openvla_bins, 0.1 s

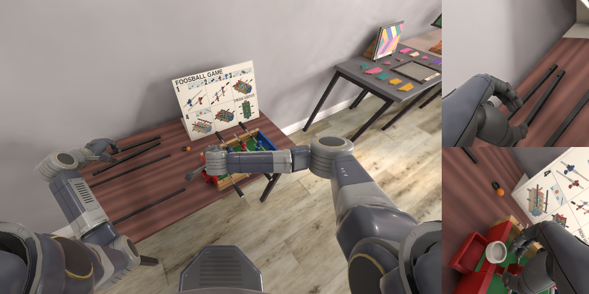R -23 72 725, 25 48 84, -44 -72 54, 31, tips 15 24 124, 24 70 126, 7 70 125, -10 40 66, -22 39 59. L -440 33 688, 2 41 91, 11 91 -41, 26, tips 15 -27 124, 24 -68 126, 7 -67 125, -10 -40 66, -22 -39 60. Base. Head 0 53. Camera 701, 0 -60 -80

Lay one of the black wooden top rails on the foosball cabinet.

128 126 125 128 128 128 82 128 128 128 128 128 128 128 128 128 128 128 128 128 128 128 125 127 140 122 121 117 69 128 128 128 128 128 128 128 128 128 128 128 128 128 128 128 128 128 128 128 128
